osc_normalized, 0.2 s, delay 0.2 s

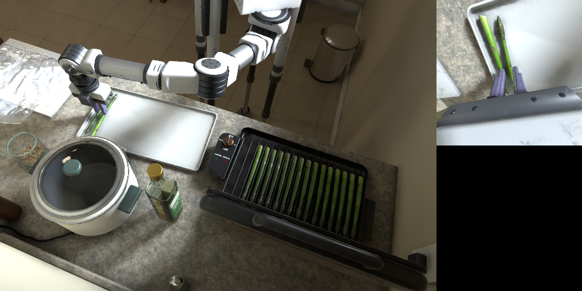R 353 -595 951, 0 -1 -100, 49 87 -1, 16. Base. Camera 1008 -378 1756, -47 14 -87, 24 97 3

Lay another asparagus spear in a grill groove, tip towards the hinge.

[0.003, 0.008, -0.021, 0.000, 0.000, 0.000, 0.71, 0.000, 0.000, 0.000]
